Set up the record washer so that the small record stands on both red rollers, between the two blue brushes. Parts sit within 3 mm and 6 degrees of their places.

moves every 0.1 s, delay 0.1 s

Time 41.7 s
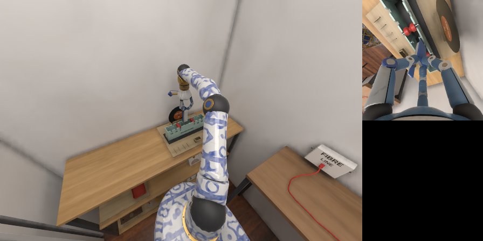C543 R506627415504600499548498587013t500483644i506503646m483511645e532569339

R499504502m529488482
R498504502
R499504502
R500505501
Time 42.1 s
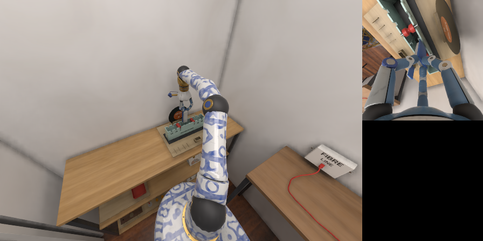C543 R505629415504600499549499587013t500483644i506503646m483511645e532569340

R500505500
R500503499
Ri470483472
R500500500
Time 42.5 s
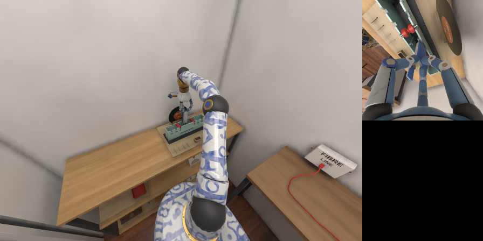C543 R506631415504600499549499587013t500483644i506503646m483511645e532570340

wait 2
R500503500
R500508500t501517492i470483471e505504502
R500515500499499500500
R500522500
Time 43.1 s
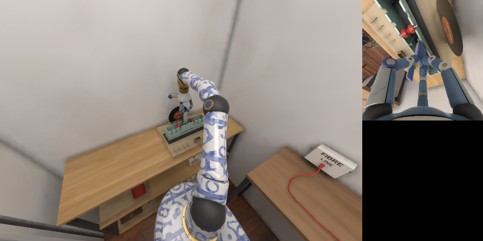C543 R506632415504600499549498587013t500483644i506503646m483511645e533570340

R499527500499500499500
R500529501499500499500
R500527501498500499500t501517491i469483470m529489481
R500523501t501518491i468483469m530488481
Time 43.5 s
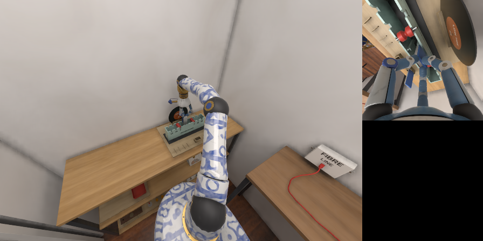C543 R505643415505600497548500588013t500483645i506503646m483511645e534574343

R500517500t501521488i466481463m534486476
R500510501t501523487i464480461m535485474
R500505501t501521488i466481463m534486476
Rt501524486i463479458m537484472
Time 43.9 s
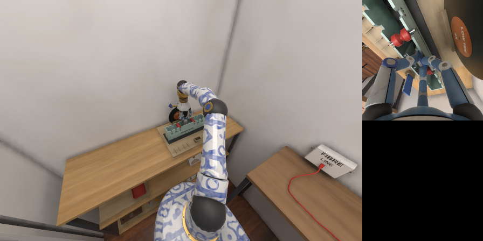C543 R505651416506600496548501588013t500483645i505503646m483511645e534577344

Rt501526484i462478454m539483468
Rt501526485
R500500500t501526485m539483469
Rt501525485
hold
Rt501525485i462479456
hold
Rt501525485i462479455
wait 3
Rt501516492i473485476m526488484
Rt500503499i495497497m505498498
R500500500t500499500i501500500m499500500
Rt500498500i501501500m499501500
Rt500498500i501500499m498502500
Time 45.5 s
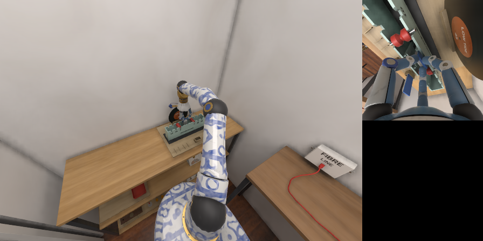C543 R506651415506600496548501588016t500482645i508505647m482511646e534576344

Rt500497500i501501499m498503500
Rt500491501i509505500m493506501
Rt500485502i518510500m489507501
Rt500485502m488507501
Rt500495501i511506500m495502500
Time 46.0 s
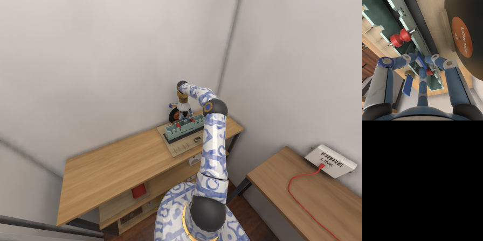C543 R506651415506600496548501588032t500473646i515509646m476515646e534576344

Rt500502500m501499500
Rt500505500m504497500
Rm505497500
hold
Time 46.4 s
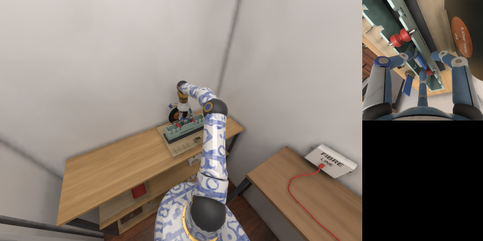C543 R506651415506600496548501588046t500469647i525515646m471517646e534576344

hold
R500495500
R501490500
R509484497
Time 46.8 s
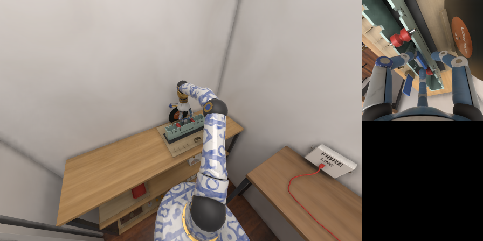C543 R506650415506600496548501588043t500471647i525515646m475515646e534576344

R521482493
R537485487501501501500
R550491483501502502500
R557495481501502502500
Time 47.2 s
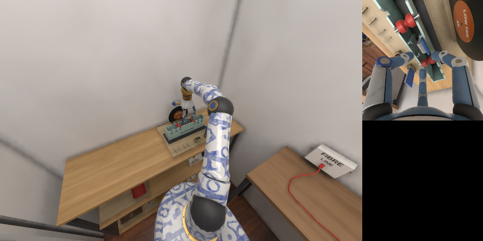C543 R514644413505600497548500587043t500471647i526515646m475515646e539571339

R558498480501501502500e537487473
R555501481501501502500
R549503483501501502500
R535504488
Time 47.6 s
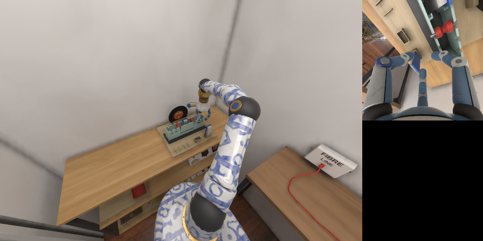C543 R538643405502600499550500586043t500471647i526515646m475515646e554564328

R522504493
R510503497
hold
hold
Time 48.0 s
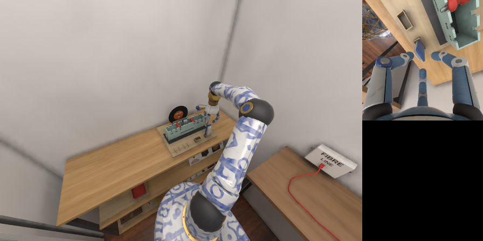C543 R548645401501600500551500586043t500471647i526515646m475515646e559563323

hold
R500505499
R500511499500500501500
R500516499
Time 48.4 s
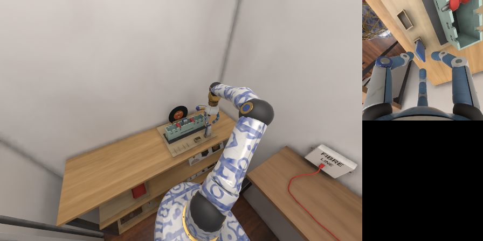C543 R549646401501600500551500586043t500471647i526515646m475515646e559563323

R500517499
R500515500
R500511500
hold
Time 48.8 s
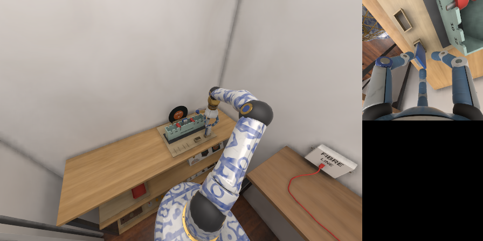C543 R549653401500600499551500586043t500471647i526515646m475515646e560565324

hold
R500500500
Rt500505500i496498500m504497500
hold
Rt500505500
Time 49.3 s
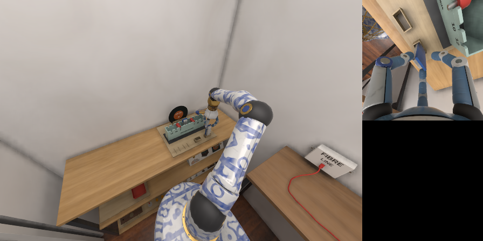C543 R549654401500600500551500586041t500471647i525514646m475515646e561565325

Rt500505500i496498500m504498500
Rt500505500i496498500m504498500
Rt500500499m499500500
Rt500499500i496498501m499500500
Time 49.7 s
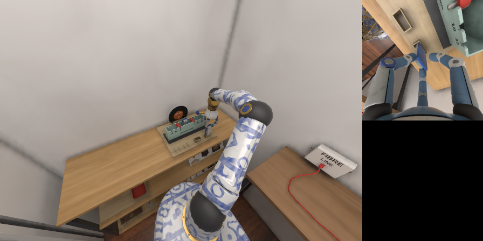C543 R548654401500600500551500586031t500477647i520512646m479513647e561565325

Ri496498501
Ri496497500
Ri495497500
Ri495497500
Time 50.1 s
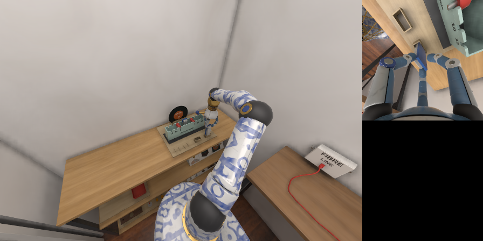C543 R548654401500600500551500586030t500476647i516510647m478513647e561565325

Ri495497500
Ri495497500
Ri494497500
Ri494497500
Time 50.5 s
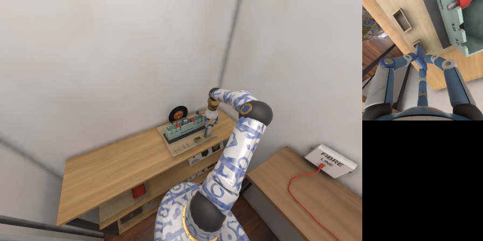C543 R548654401500600500551500586025t500476647i511506647m478513647e561565325

Ri494497500
Rt500514494i484491489m517490492
Rt500527486i471483473m532482479
Rt500536478i464479458m541477466
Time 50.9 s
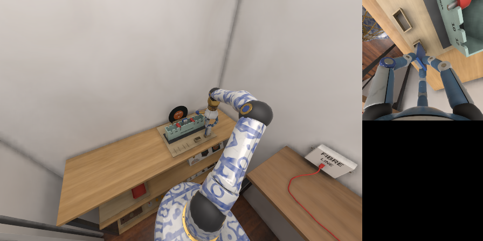C543 R548654401500600500551500586020t500477647i505503647m479512647e561565325

Rt500534479i465479460
Rm539477468
Ri466479461
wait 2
R500496500
R500491500
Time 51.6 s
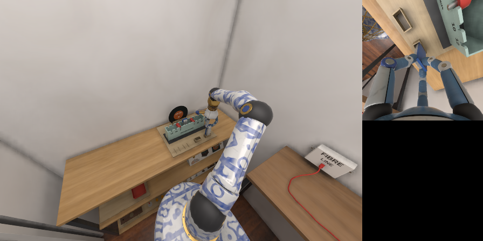C543 R548654401500600500551500586016t500480646i504503646m481512645e561565325

R500484500500499500500e501496495
R499478499500497500500e501495494
R497475499500489500500
R495473500500480500500
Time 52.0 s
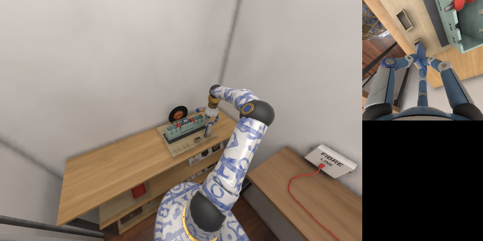C543 R548648401500600500549500587016t500480646i504503646m481512645e560564323

R492473500500471500500
R490473499500464500500
R490473499500462500500e501499498
R489475499500461500500e502501499
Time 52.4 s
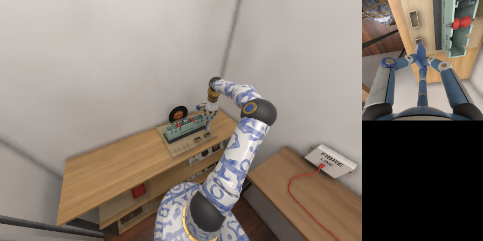C543 R545636400500600500511500599016t500480646i504503646m481512645e560561321

R488479500500461500500e501502501
R486483501500461500500e500503503
R484488502500461500500e499504506
R483493502500461500500e499506507
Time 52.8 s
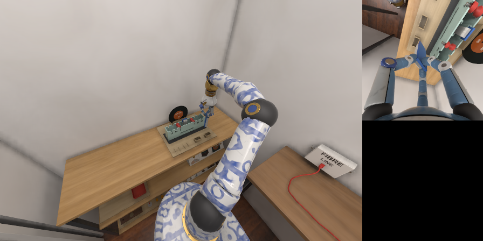C543 R540627400500600501456499590016t500480646i504503646m481512645e560562321

R481496503500461499500e499507509
R480496503500462500500e498507510
R480496503500462500500e497507510
R481496503500461500500e497508509
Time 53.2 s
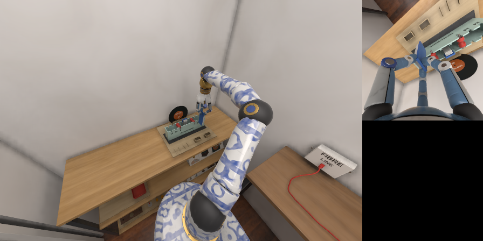C543 R532625401500600500414500551016t500480646i504503646m481512645e560565325

R481496503500461500500t500532479i466479462e496508510
R481497504501461500500e496508510
R481498504501461500500e495509510
R482499504500461500500e494509511
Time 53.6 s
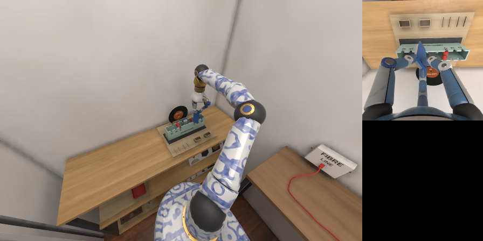C543 R524623403500600500400500496016t500480645i504503646m481512645e558568329

R482501505500461500500e493510512
R482502506500462500500e492510512
R483503505501463500500e493510512
R484503505501466500500e494509510
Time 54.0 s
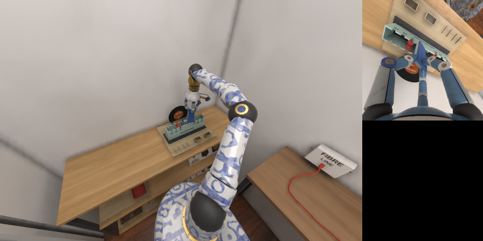C543 R516623405499600500418499443016t500480645i504503646m481512645e555572334

R489503503500475500500
R492501502500483500500
hold
hold
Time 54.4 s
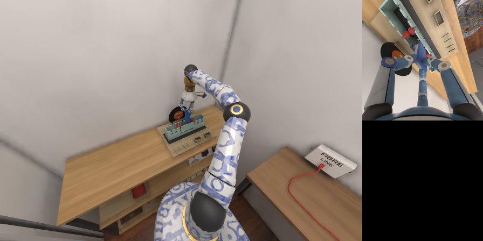C543 R511624406499600500446500416016t500480645i504503646m481512645e553575337

R500500500501500500500
hold
R500500500500500500500
hold
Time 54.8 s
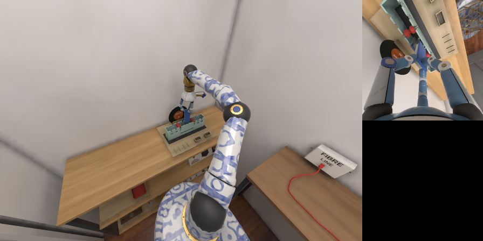C543 R511624407499600501448500415016t500480645i504503646m481512645e553575337

hold
hold
R500502501500498500500t500532480i467479463m539478467
R500504501500497500500
R500505501
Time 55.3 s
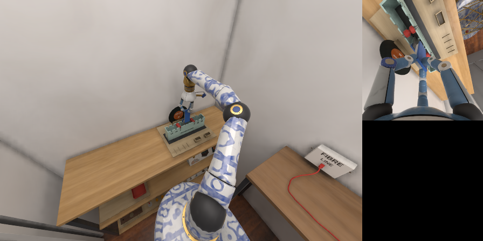C543 R511625407499600500449500414016t500480645i504503646m481512645e553576338

R499505501500499500500
R499506501
R500506500
R500505500
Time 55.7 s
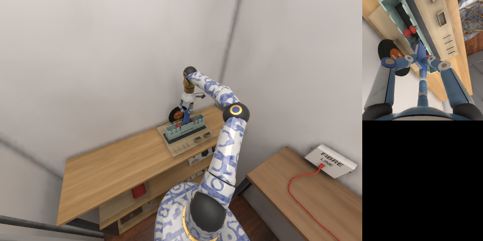C543 R511627407499600500451500413016t500480645i504503646m481512645e553577338

R500505500
R500505499
R501504498
R502504497
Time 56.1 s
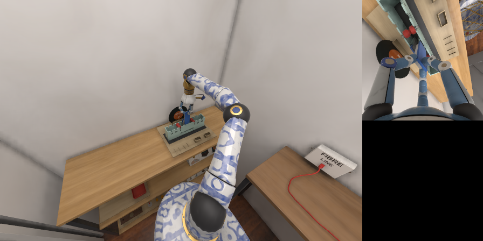C543 R511630407499600500451500413016t500480645i504503646m481512645e554577338

R501505498
R501505499
R500505500
R500504500
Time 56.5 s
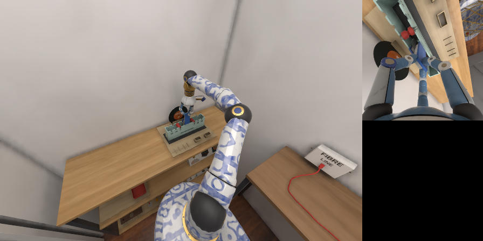C543 R511632406499600500451500413016t500480645i504503646m481512645e555578338

hold
R500500500
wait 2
R499504500
R499510500
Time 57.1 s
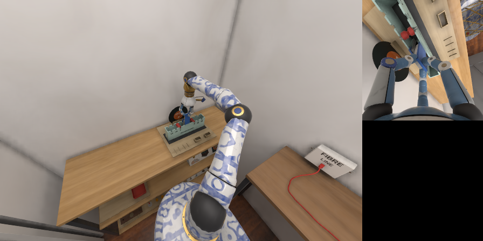C543 R511633406499600500451500413016t500480645i504503646m481512645e555578338

R500518500501500500500e507509501
R500523500502500501500
R500527500
R501528499502500501500
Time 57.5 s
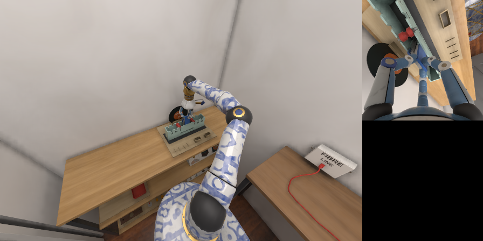C543 R511640407499600501451501413016t500480645i504503646m481512645e557581338

R501526499502500501500
R500521499
R500515500501500501500
R500508500
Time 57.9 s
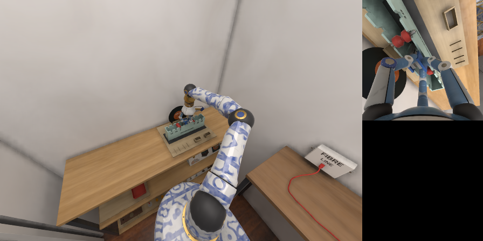C543 R511651406498600503451502413016t500480645i504503646m481512645e560584339

R501503500
hold
Ri467480465m539477467
hold
Rt500525486i473483475m532482477
Rt500509496i490494493m512493494
Rt500499500i501500500m500500501
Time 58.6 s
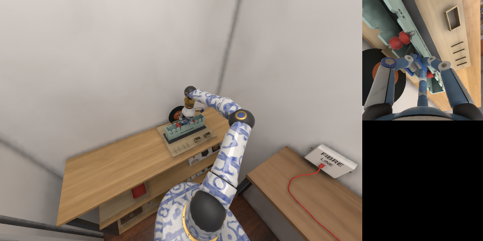C543 R511653406497600504451502413016t500480645i504503645m481512645e561585339

Rt500499500m499500500
Rt500499500i501501500m499501500
Rt500499499i502501500m499502499
R500501499t500495500i507504501m496504500
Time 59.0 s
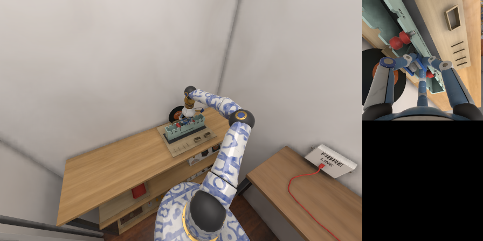C543 R511653407497600504451502413020t500477646i505504645m478512646e561585338

Rt500490500i517509501m492506500
Rt500488501i525514501m492506501
Rt500495501i518510501m496502501
R500500500t500501500i508504500m501499500
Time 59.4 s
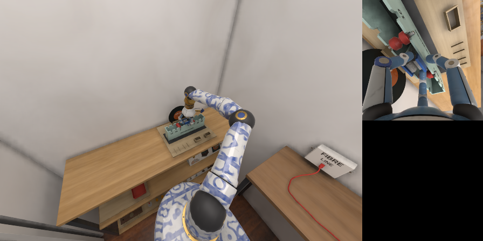C543 R511653406497600504451502413041t500468646i518511646m472517646e561585338

Rt500505500m503497500
Ri499499500m504497500
hold
hold
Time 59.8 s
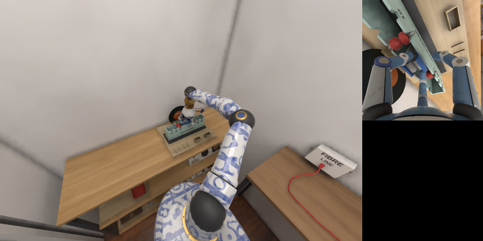C543 R511653406497600504451502413045t500470646i526515646m473516647e561585338

R500499499499500499500
R500498498
R500498498498501498500
R501498497498501498500e497502503
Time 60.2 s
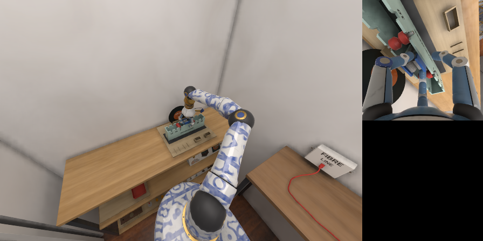C543 R511653406498600503451502413043t500471646i526515646m474515647e561585338

R501498498498501498500
R501498498498501499500
R500499498
hold
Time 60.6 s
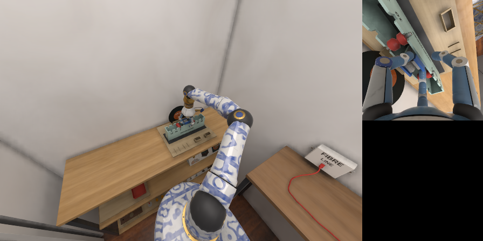C543 R512652405500600500449500414044t500470647i526515646m474515647e560585339

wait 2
R500500501
R499500502t500502500m502500499
R499500503
R499501503500500499500
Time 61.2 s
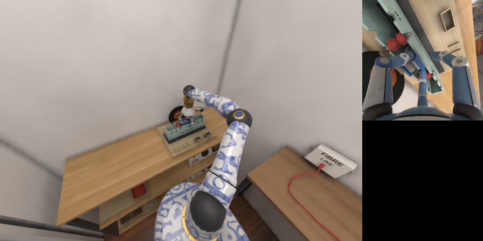C543 R511652405500600500449500414044t500470647i526515646m474515647e559585340

Rm500499500
Rt500499500m499500500
R500499500
hold
hold
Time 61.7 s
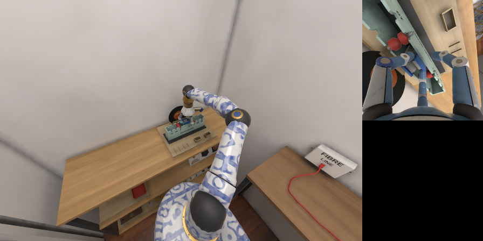C543 R511652406501600500449500414043t500471647i526515646m475515646e558585340

hold
R500495500
R498489500500500499500t500503500i498499500m502499500
R489481502502500495500t500505500i497498501m504498501
R477476505506500490500t500505500i497498500m504498500
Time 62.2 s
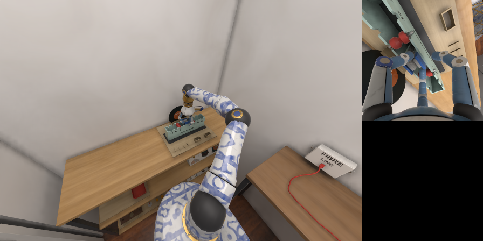C543 R511650406502600500449501414043t500471647i526515646m474515646e557584340

R461475508510500483500t500505500i496498500m504498500
R449478511513500477500i495497500m504498500e434485513
R445483515514500474500t500508497i489494496m511494496e422496514
R447489520515499474500t500501500i499499500m501499500e417507512
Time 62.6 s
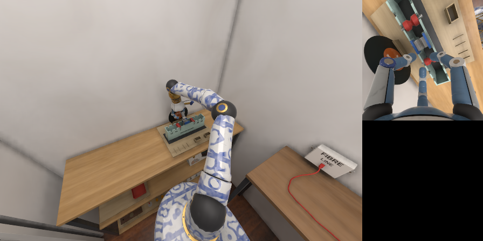C543 R497640410524596512452523415032t500477647i522513647m479512647e538577344

R455497525514499475500i500500501m500500501e420520509
R465503527513500478500i503501502
R476506523510500483500
R485505516507499489500
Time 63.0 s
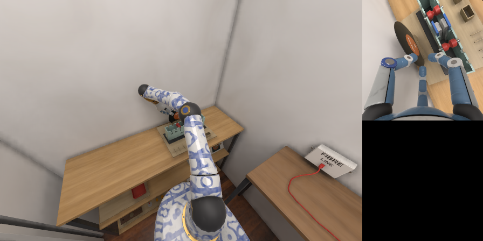C543 R479638420554579529465552422027t500478647i519511647m481511647e506584347

R493503509504499494500
hold
hold
hold
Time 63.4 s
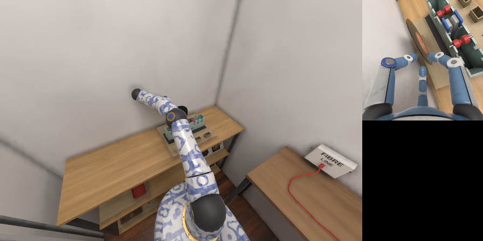C543 R475639425562571534471560426028t500478647i519511647m481511647e495591347

R505504503501499500500
R510508505502499500500
R513511507
R512512507501500500500
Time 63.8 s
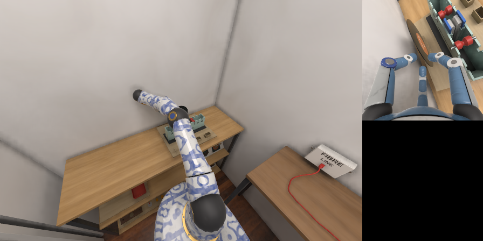C543 R477640426562570535472562426028t500478647i519511647m481511647e497590348

R510511506
R507508504
R504504502
R502502501
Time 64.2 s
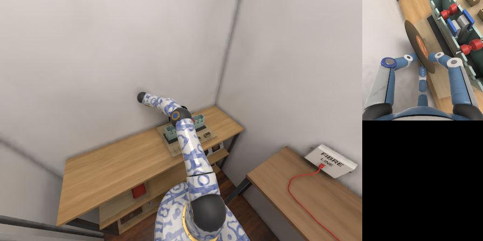C543 R481645428562570536472562427028t500478647i519511647m481511647e500591349

hold
Rt500503500i497499500m503498500
Rt500505500i495498500m505497500
Rt500505500i495498500m505497500
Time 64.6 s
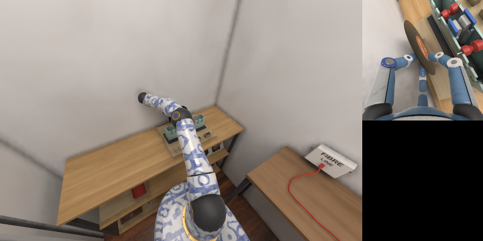C543 R482645429562570536472562427027t500478647i519511647m481511647e501591349

Rt500505500i495497500m506497499
Rt500505500i495497500m506497499
Rt500505500i495497500m505497500
Rt500505500i495497500m504497500
